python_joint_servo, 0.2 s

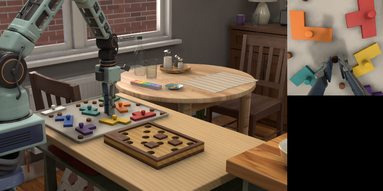R joints -9 39 11 102 -10 40 26, 509 145 34, -1 0 -100, -1 -100 0, 19. Torso joints 379. Base. Camera -434 -1195 578, 62 73 -29, 76 -65 -1
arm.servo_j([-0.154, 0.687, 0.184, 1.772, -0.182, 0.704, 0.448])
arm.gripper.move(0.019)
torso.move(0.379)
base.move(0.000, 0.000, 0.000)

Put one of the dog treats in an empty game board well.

arm.servo_j([-0.086, 0.605, 0.194, 1.839, -0.169, 0.717, 0.385])
arm.gripper.move(0.014)
